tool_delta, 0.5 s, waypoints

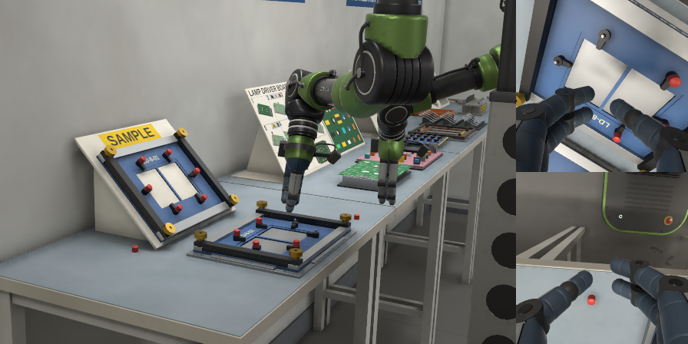R 314 403 1570, 0 100 -1, -29 -1 -96, 18, tips 0 -18 146, 12 17 147, -12 17 146. L 78 379 1411, -11 96 25, -6 24 -97, 15, tips 0 17 145, 12 -16 147, -12 -16 147. Base. Camera 468, 1 22 98, 100 -3 0

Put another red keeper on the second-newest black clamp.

R426473513501499500499t500500500i500500500m500499499 L423524488506491388499t500500500i500499500m500500500 B500500500
